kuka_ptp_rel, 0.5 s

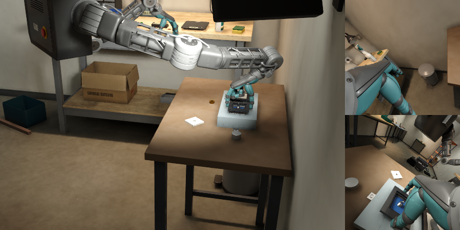R joints 64 47 -60 40 93 -113 -140, 517 -493 70, -1 -2 -100, -69 73 -1, 53, tips 17 0 124, 15 92 125, 6 45 63, -10 43 56. L joints 39 15 -20 98 15 -94 21, 632 188 187, 0 0 -100, -100 0 0, 96, tips 15 12 123, 21 -106 124, 4 -106 125, -13 -107 122. Torso joints 380. Base. Camera -580 -1599 740, 52 74 -42, 82 -57 1

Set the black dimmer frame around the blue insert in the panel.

R: PTP_REL {A1 -0.68, A2 -0.04, A3 0.07, A4 0.73, A5 0.01, A6 0.43, A7 0.04}
R: GRIP(38.2)
